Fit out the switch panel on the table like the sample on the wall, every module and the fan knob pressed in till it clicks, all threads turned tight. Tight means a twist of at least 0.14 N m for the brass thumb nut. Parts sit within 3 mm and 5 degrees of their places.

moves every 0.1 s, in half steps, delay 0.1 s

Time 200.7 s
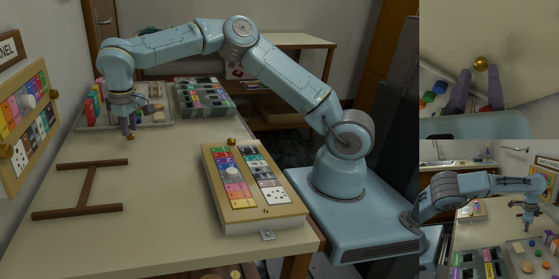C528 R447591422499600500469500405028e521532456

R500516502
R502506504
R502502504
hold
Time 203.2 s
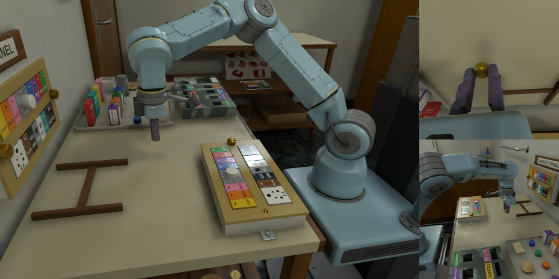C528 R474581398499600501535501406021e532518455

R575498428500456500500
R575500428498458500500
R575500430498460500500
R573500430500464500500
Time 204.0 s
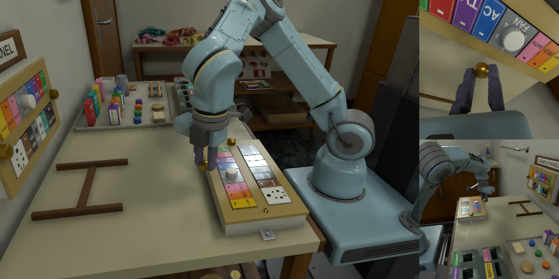C528 R506581368499600500581501442021e534513444

R575502428500486500500
R573502430
R570504434500498500500
R557508448
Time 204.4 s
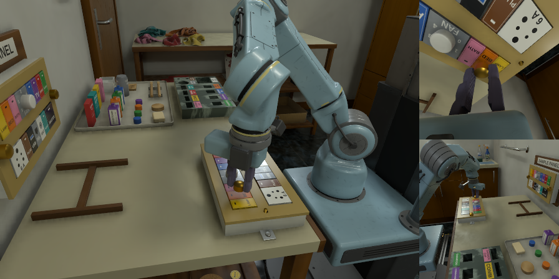C528 R523581353499600501588501452021e533511431

R539512464
R520508480
hold
hold
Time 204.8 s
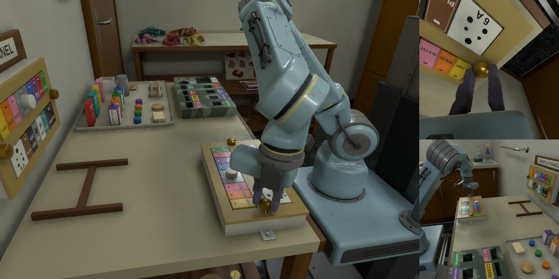C528 R532583344499600501588501452021e533511423

hold
R500500500498500500500
R498502500498500498500
R498504500
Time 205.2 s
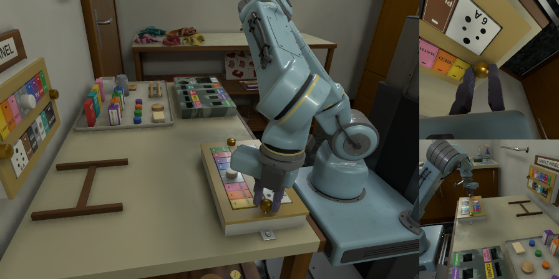C528 R532583344499600500588500452021e533511424

R500506500
R500506500
R500504500500502500500
R498504500500512500500
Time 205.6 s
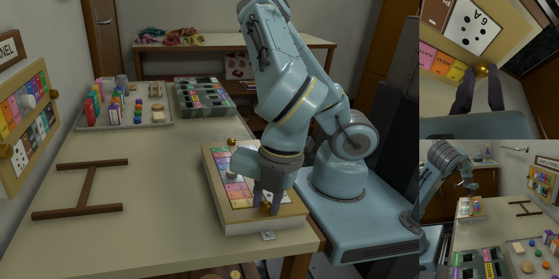C528 R532584344500600500588500452021e532512423

R498504498500524500500
R498504498500538500500
R496504498500544500500
R498504498500530500500
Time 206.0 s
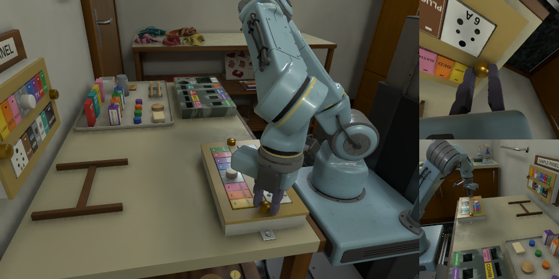C528 R532584344500600500576500435021e534510423

hold
hold
R500502498500500500510
R502502498500496500508
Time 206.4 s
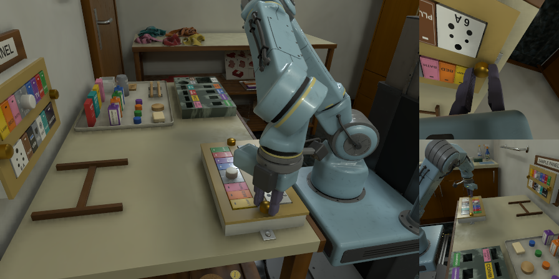C528 R532584343500600500570500428021e534510422

R504500500500474500500
R506500503500446500500
R505500507500420500500
R505500509500404500500e472524517
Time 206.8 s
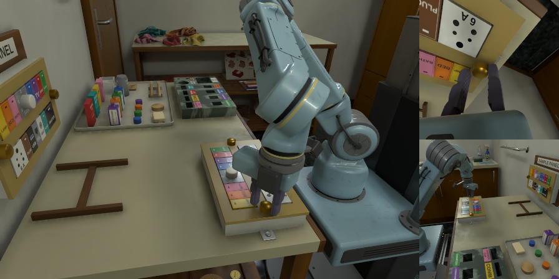C528 R533584343500600500583500444029e533511423

R503500512500398500500e466534518
R501500512500400500500e472530519
R499500512500398500500
R497500510500398500500
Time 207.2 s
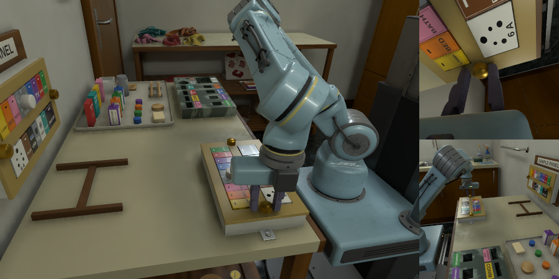C528 R533584346500600500597500524029e526518427

R495500509500402500500
R493500509500402500500e484518512
R491500507500402500500e483520510
R491502505500404500500e485518508
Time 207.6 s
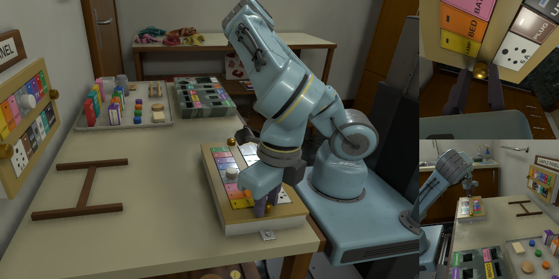C528 R532584348500600500556500583029e523521429

R490500503498404500500
R490500501500406500500
R488500501500404500500
R490500497500402500500e488514499
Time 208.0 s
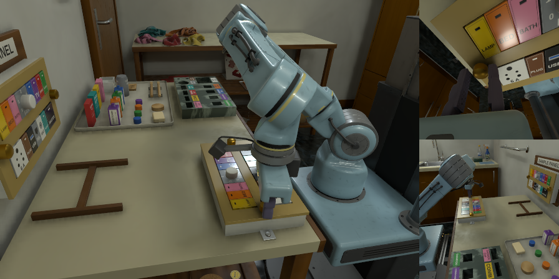C528 R530584349500600499497501600029e522523430

R490500497500404500500e486516498
R493500495500418500500
R497500496500456500500
R500500496500486500489
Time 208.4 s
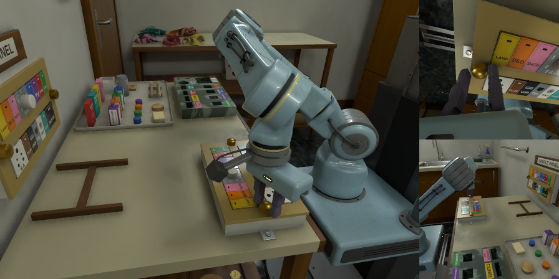C528 R528584348500600499435500576029e519526430

R502500496
R502500498
hold
hold
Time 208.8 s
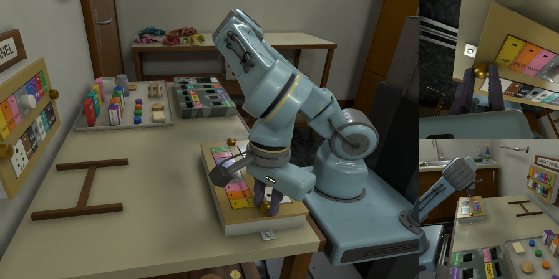C528 R528584347500600499430500571021e519526429

R500500500500500500495
R502500500500510500500
R504500502500536500500
R506500503500560500500
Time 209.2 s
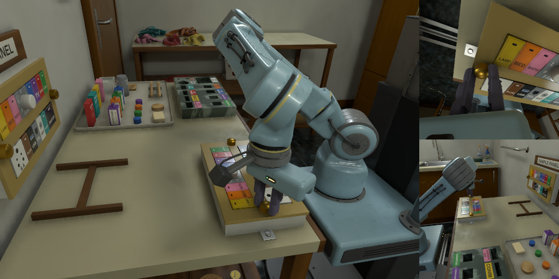C528 R528584347500600499432500573021e519526429

R508500503500580500500
R508500501500592500500
R510500499500598500500
R510500499500598500500
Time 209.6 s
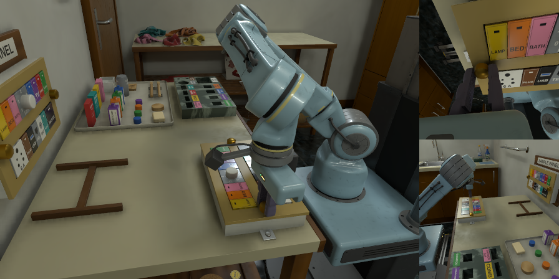C528 R529584348500600500482500598021e522523429

R508500497500596500500
R509500495500598500500
R507500493500598500500
R507500493500598500500e513488490
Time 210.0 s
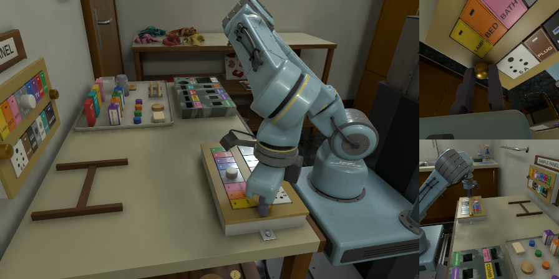C528 R531584348500600500552501586021e525518428

R505500491500598500500
R503500490500600500500
R501500488500602500500
R499500488500604500500
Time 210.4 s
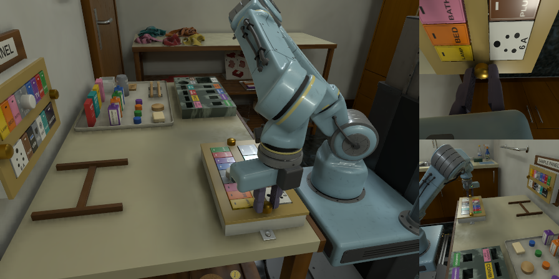C528 R533584346500600500596500529021e529515426

R497500488500602500500e516484486
R495500489500604500500
R493500489500606500500
R491500491500608500500
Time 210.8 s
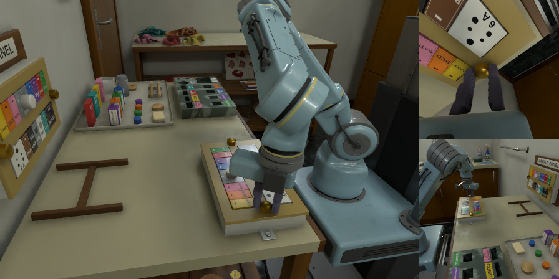C528 R532584344500600500584500446021e535510422

R491500493500592500500
R495500495500548500500
hold
hold
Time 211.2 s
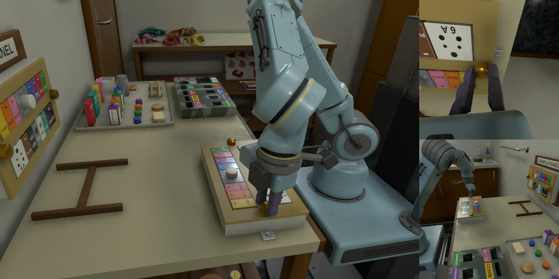C528 R531584343500600500546500411021e537507421

R498500496500498500510e492506501
R500500496500494500508e488510503
R502500498500472500500e485512504
R506500501498444500500
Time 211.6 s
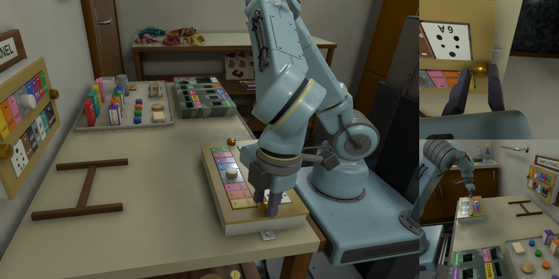C528 R531584343500600500546500411031e536508421

R507502505498418500500
R507502509500402500500
R505500511500398502500
R505500511500394502500e476520517
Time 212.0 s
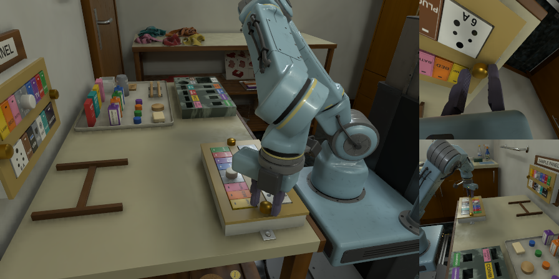C528 R533585344500600500591500458029e531512424

R503500512500396500500e468530518
R499500512500400500500e472530517
R497500510500400500500e480522516
R497500510500400500500e484518512
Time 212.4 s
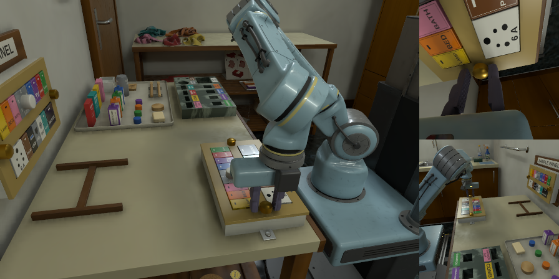C528 R533585346500600500595501533029e526518427

R493500509500400500500e484518512
R491500509500402500500
R491500505500402500500
R492500503500404500500
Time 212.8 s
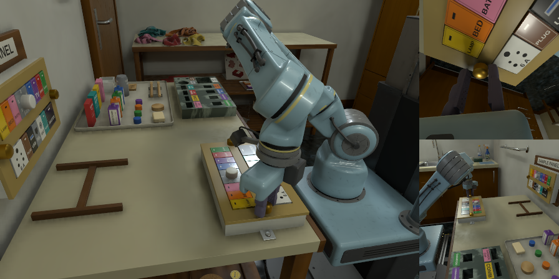C528 R532585348500600500548500588029e523521429

R490500503500404500500e487516507
R488500501500404500500e485518504
R488500499500404500500e488516501
R494500497500426500500
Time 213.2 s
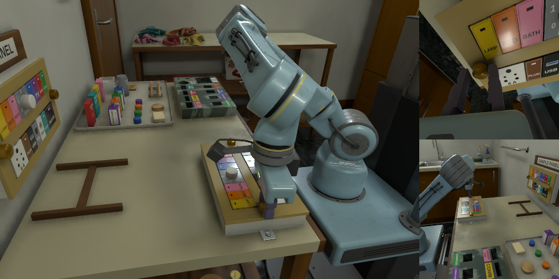C528 R529585349500600500487500599029e521524430

R498502498500464498500
R500500496500490500489
R500500496
hold
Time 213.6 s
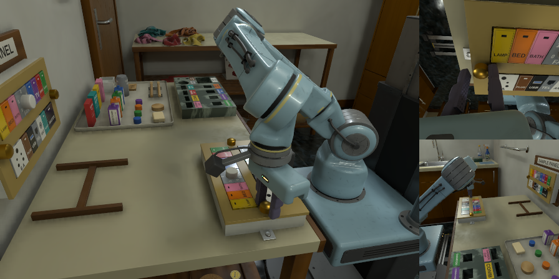C528 R529585348500600500454500589023e520525429

hold
hold
R500500500500500498495
R502500500500516498500
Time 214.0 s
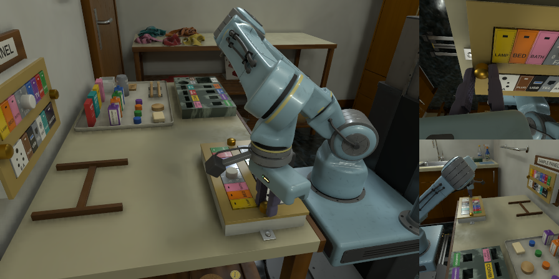C528 R529585348500600500454500589021e520525429

R504500500500540500500
R506500501500564500500
R508500499500584500500e518478500
R508500499500596500500e518476498
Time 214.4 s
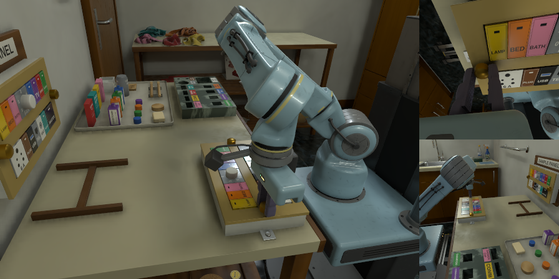C528 R530585348501600500488500599021e522522429

R508500497500596500500e515480496
R509500495500596500500e515484494
R507500493500598500500e515484492
R507500493502596500500e515484490
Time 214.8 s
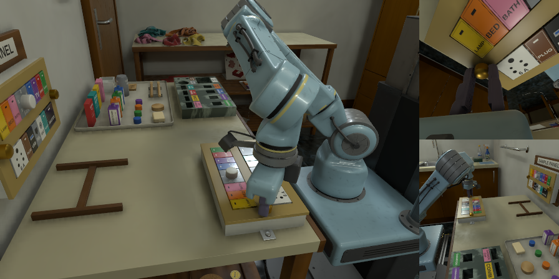C528 R531585348500600499550500587021e525519429

R505500491502598500500e516482488
R503500490500600500500e518480486
R501500488500602500500e518480486
R499500488500604500500e520482484
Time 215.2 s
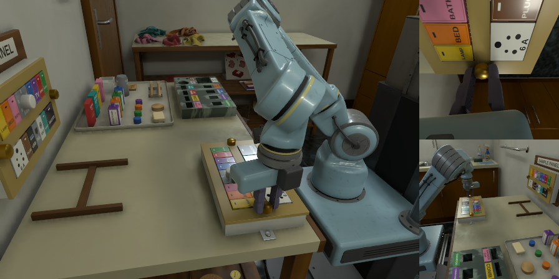C528 R532585346500600500595500532021e528515427

R497500490500604500500e520482484
R495500489500604500500
R493500489500606500500
R493500491500606500500
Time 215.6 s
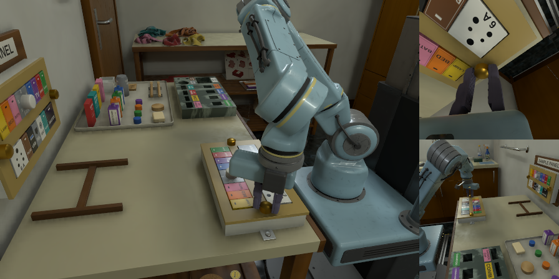C528 R532585344500600500589500455021e533511423

R491500493500606500500
R491500495500602500500e507494491
R492500497500576500500e492506497
R494500497500538500500
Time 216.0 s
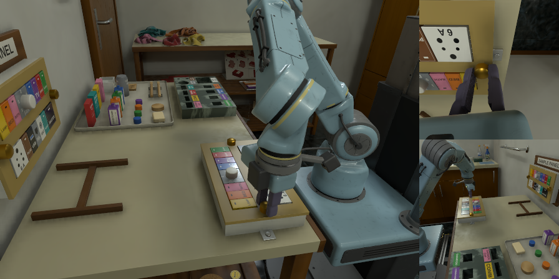C528 R531585343500600500533500406021e537508421

hold
hold
R498500498500498500510e492508501
R498500496500494500508e486514500
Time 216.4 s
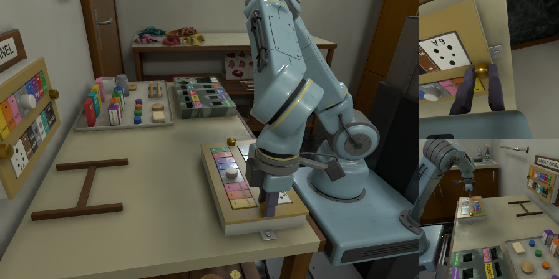C528 R531585343500600500516500401021e536508421

R502500496500470500500e484514502
R508500499500442500500
R508502503500418500500
R509500505500402500500
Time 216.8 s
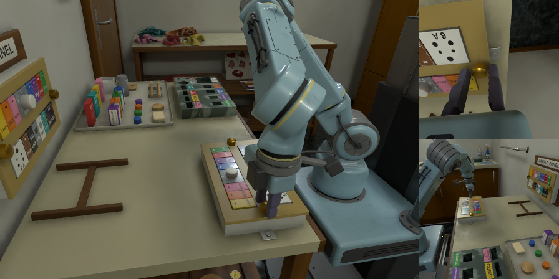C528 R531585342500600500538500407029e533511421

R509500509500394500500
R507500511500394500500
R505500511500396500500e474526515
R503500510500398500500e470532517
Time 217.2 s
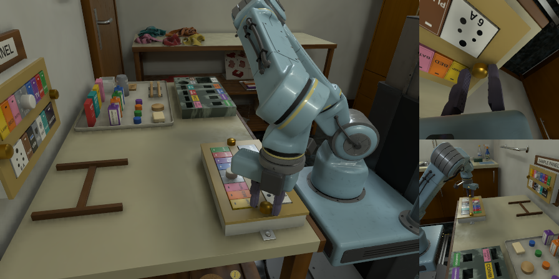C528 R533585344500600500591500459029e529514424

R501502510500398500500e474528515
R499500510498398500500e482518514
R497500510500400500500e488514513
R495500509500402500500e488514513
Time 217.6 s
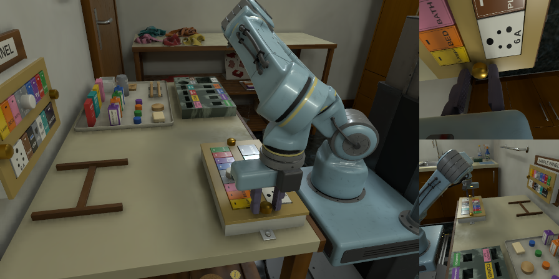C528 R533585346500600500594500533029e524520427

R493500509500402500500e488514513
R491500507498402500500e489514511
R491500505498404500500e489514509
R490500503500404500500e491512505
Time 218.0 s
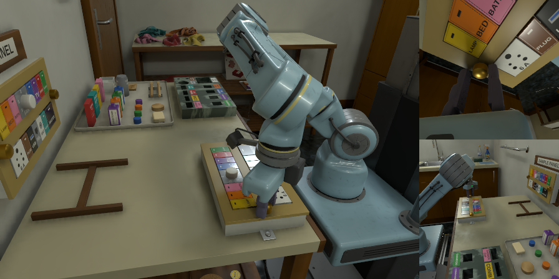C528 R532585348500600499548500588029e522523429

R490500501500406500500e492512503
R490502499500404500500e492512501
R490500499500406500500e492510499
R490500497500408500500e492508499
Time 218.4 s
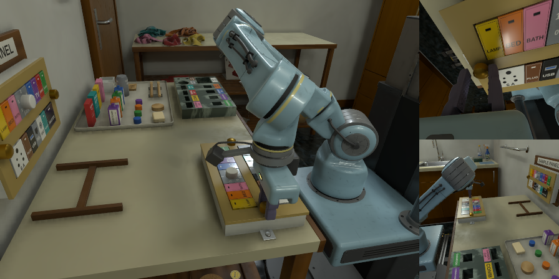C528 R529585348500600500478500598029e520526430

R495500495500434500500e494506497
R498500496500472500489
R500500496
hold
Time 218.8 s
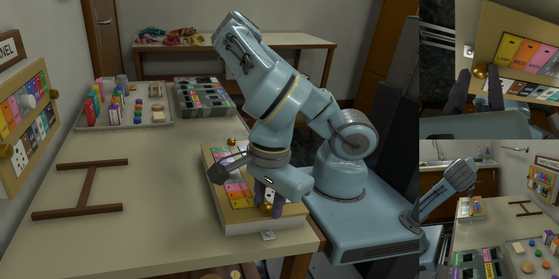C528 R528585348500600500436500577023e519527429

R502500498500500500500
hold
R502500500500520500495
R504500500500548500500
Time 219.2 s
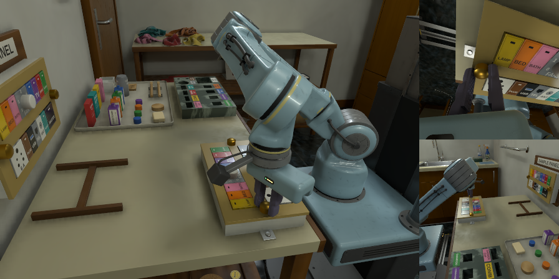C528 R528585347500600500436500577021e519527429

R508500501500574500500
R508500501500590500500
R510500499500596500500
R510500497500600500500
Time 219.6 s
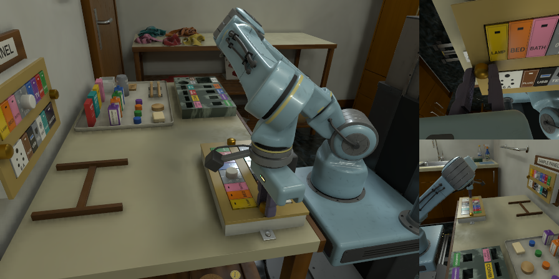C528 R530585348500600500480500598021e520525429

R509500495500600500500
R509500495500600500500
R507500493500600500500
R507500491500600500500e513486490
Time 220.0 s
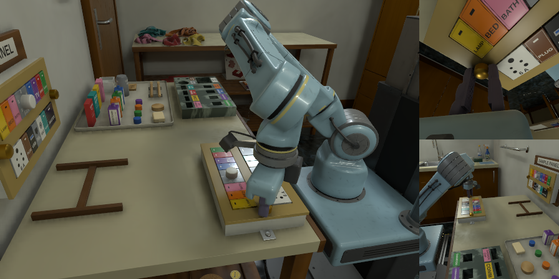C528 R532585348500600499558501582021e524520428

R505500491502600500500e512488487
R503500490502602500500e514484486
R501500488500604500500e516482486
R499500488500604500500e516482488
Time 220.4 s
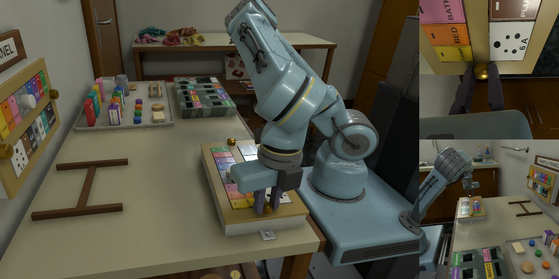C528 R533585346500600500596500529021e527517427

R497500490500602500500
R495500489500604500500
R495500491500606500500
R493500491500608500500
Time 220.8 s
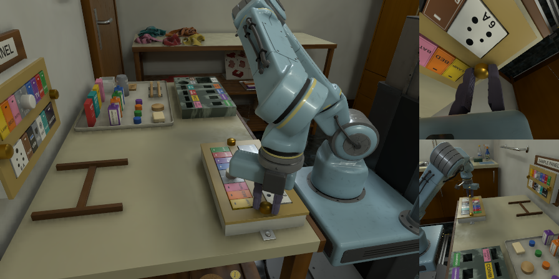C528 R532585344500600500589500455021e530513424

R491500493500608500500
R491500495500608500500e520484488
R490500497500606500500e509492493
R490500499500602500500e502498498
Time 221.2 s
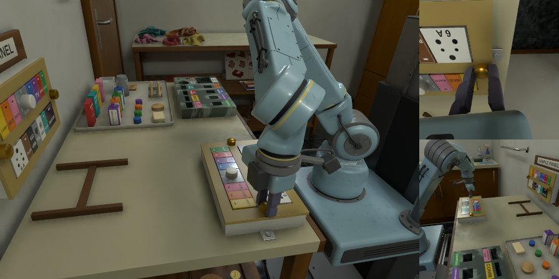C528 R531585343500600500529500404021e535509421

R494500499500572500500e498502500
R496500500500532500500
hold
hold
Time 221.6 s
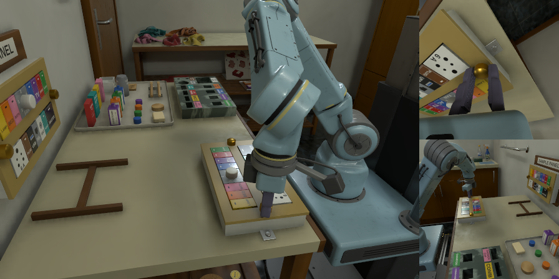C528 R530585343500600500477500403021e536509421

R498500498500500500510
R498500496500494500507e488510501
R503500494500470500500e480516502
R505500495500442500500
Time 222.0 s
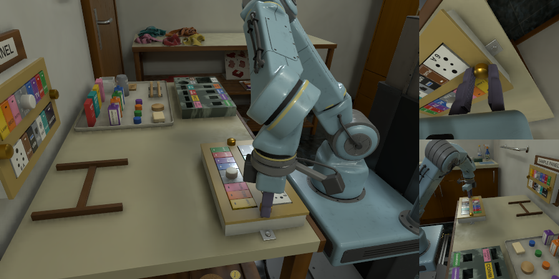C528 R530585343500600500481500402021e535510421

R509500495500416500500
R510500501500400500500
R511500505500394500500
R509500505498394500500e478522512
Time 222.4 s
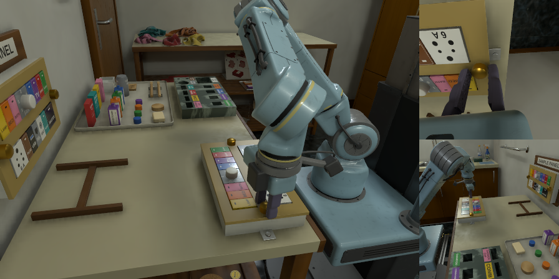C528 R531585342500600500543500410028e531513422

R509502507500396500500e470532515
R507502509500398500500e474528513
R507500511500396500500e482520512
R503500510500400500500e486514512
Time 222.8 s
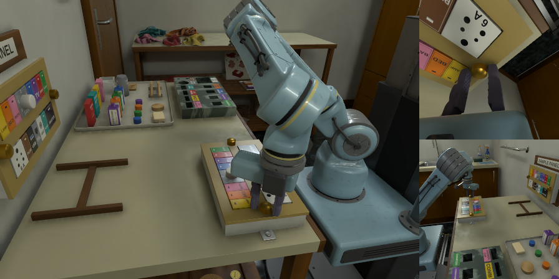C528 R533585344500600500594500467028e525518424

R501500512500402500500e488514513
R499500512500400500500e488514513
R497500510498400500500e488514513
R495500509498400500500e491512511
